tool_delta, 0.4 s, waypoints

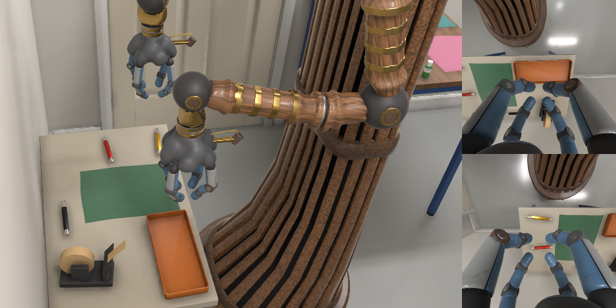R -127 998 1373, 1 100 0, -49 0 -87, 45, tips 0 -33 179, 32 0 179, 0 32 179, -32 0 179. L -6 987 969, 0 100 1, 86 0 -51, 29, tips 0 24 179, 24 0 179, 0 -24 179, -25 0 179. Base. Camera 1213, 7 67 74, 99 -10 0

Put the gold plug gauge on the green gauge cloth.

R502499580500500502501t500500501i500500500m500500500r500500500 L499500564500500500501t500500500i500500500m500499500r500500500 B500500500
